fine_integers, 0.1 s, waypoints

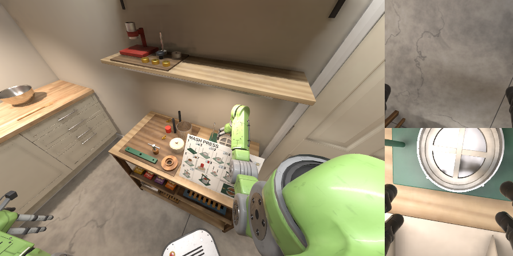R 540 -448 1003, 14 1 -99, -57 -82 -8, 106, tips 18 -61 147, 18 61 147, -18 61 147, -18 -61 147. L 420 539 1076, 27 6 -96, -49 -85 -19, 126, tips 18 74 147, 18 -74 147, -18 -74 147, -18 74 147. Base. Head -21 46. Camera 108 -28 1679, 65 -25 -72, -36 -93 0
53955,-44826,100342,-29455,9296,-1987,10566,1848,-6093,14690,1842,6073,14725,-1842,6064,14694,-1842,-6063,14718,42036,53942,107649,-28772,7934,-3678,12610,1842,7400,14657,1842,-7408,14653,-1842,-7408,14653,-1842,7408,14653,0,0,0,-3657,8024

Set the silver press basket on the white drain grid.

54349,-44148,101548,-29393,9414,-1561,12502,1847,-7365,14687,1842,7272,14712,-1842,7365,14682,-1842,-7362,14705,42072,53937,107635,-28769,7943,-3688,12610,1842,7400,14657,1842,-7408,14653,-1842,-7408,14653,-1842,7408,14653,-37,-51,-6,-3659,8025
